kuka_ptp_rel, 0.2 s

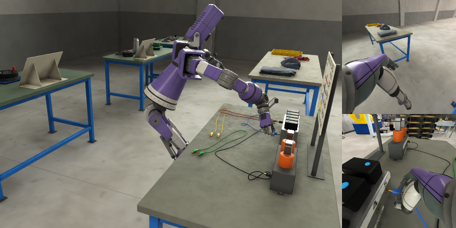R joints 113 71 -115 94 -133 80 -8, 481 -534 38, 47 -19 -86, -54 -84 -10, 3, tips 18 33 106, 19 58 108, 7 45 63, -11 43 56. L joints 23 40 36 128 44 -91 54, 438 412 179, 35 -35 -87, -71 -70 0, 96, tips 15 12 123, 21 -106 124, 4 -106 125, -13 -107 122. Torso joints 411. Base. Camera -316 -2019 739, 13 93 -35, 99 -12 3

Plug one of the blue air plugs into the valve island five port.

R: PTP_REL {A1 -0.06, A2 -0.35, A3 0.17, A4 -1.05, A5 0.44, A6 -0.56, A7 -0.78}
R: GRIP(0.0)
